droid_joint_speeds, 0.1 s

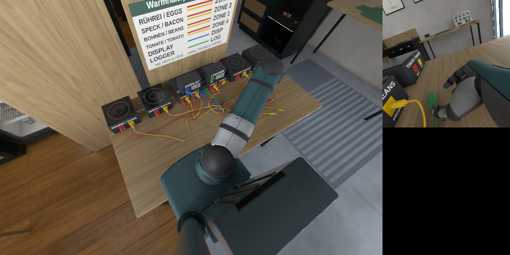R joints 64 67 90 -44 71, 407 -624 824, 80 -33 -50, -39 -92 0, 28, tips 15 17 124, 16 77 126, 7 44 74. Torso joints 646. Base. Head -31 62. Camera -5 140 1579, 40 -24 -88, -51 -86 0

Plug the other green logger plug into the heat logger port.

[-0.05, 0.10, -0.26, 0.17, 0.01, 0.70, 0.000, 0.000, 0.000, 0.000, 0.000, 0.000, 0.000, 0.000, 0.000, 0.000, 0.000, 0.000, 0.00, 0.00, 0.00]
